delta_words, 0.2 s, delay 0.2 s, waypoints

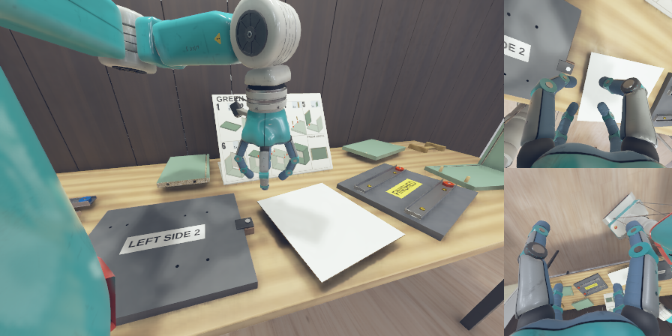R 482 -238 -258, 0 100 0, -70 0 72, 126, tips 0 -73 123, 72 0 123, 0 72 123, -72 0 123. L 28 154 295, 4 99 15, 13 -16 98, 47, tips 0 30 123, 31 0 123, 0 -31 123, -30 0 123. Base. Head 46 26. Camera 292, 0 43 90, 100 0 0

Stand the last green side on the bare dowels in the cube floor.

R near 1i500500500r500500500 L left 30 up 30 away 70 tipaway 9 cw 14 tipright 2 open 1t500501500i500500500m500501500r500500500 B500500500 E500500
